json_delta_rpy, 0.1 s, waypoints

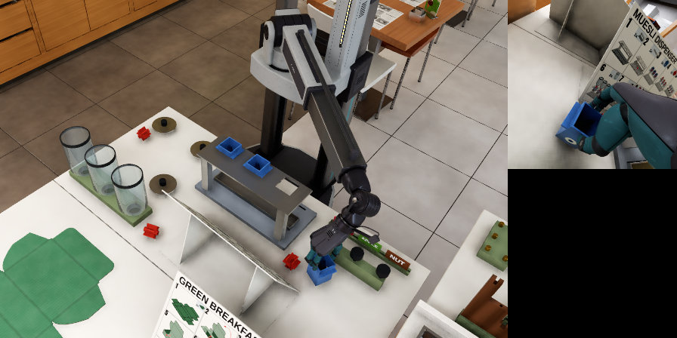R 616 582 865, 0 1 -100, 92 -40 0, 51, tips 15 13 122, 23 78 123, 6 78 123, -8 28 65, -17 31 57. Base. Camera 1374 851 2067, -55 -40 -73, -63 77 6

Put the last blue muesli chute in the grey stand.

{"arm": {"position": {"x": 0.0, "y": 0.0, "z": 20.0}, "rotation": {"roll": -0.2, "pitch": 0.5, "yaw": 0.5}, "grip": 0.39, "thumb": {"thumb_x": 1.2, "thumb_y": 20.9, "thumb_z": -4.2}, "index": {"index_x": -0.9, "index_y": -11.8, "index_z": -1.0}, "middle": {"middle_x": -0.7, "middle_y": -11.8, "middle_z": -2.9}, "ring": {"ring_x": -0.1, "ring_y": 0.1, "ring_z": -1.4}, "little": {"little_x": 0.5, "little_y": 0.2, "little_z": 0.1}}, "base": {"forward": 0.2, "left": 0.3, "turn_left": 0.0}}
